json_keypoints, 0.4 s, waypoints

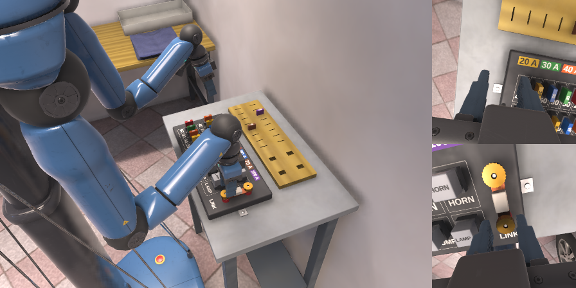R 370 -88 85, -2 0 -100, -1 -100 0, 34. L 466 330 147, 21 0 -98, 0 -100 0, 40. Base. Camera 188 -635 806, 20 70 -69, 94 -34 -7
{"right": {"points": [373.2, -88.5, 204.9, 370.6, -61.3, 85.0, 369.8, -115.3, 84.9]}, "left": {"points": [440.3, 330.2, 264.2, 465.5, 300.1, 146.8, 465.7, 360.4, 146.9]}, "base": [0.0, 0.0, 0.000]}

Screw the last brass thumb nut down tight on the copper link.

{"right": {"points": [359.9, -88.6, 202.5, 352.0, -63.1, 82.4, 368.1, -114.7, 82.6]}, "left": {"points": [440.8, 330.6, 264.2, 465.5, 300.2, 146.8, 465.7, 360.5, 146.7]}, "base": [-0.4, 0.5, 0.000]}
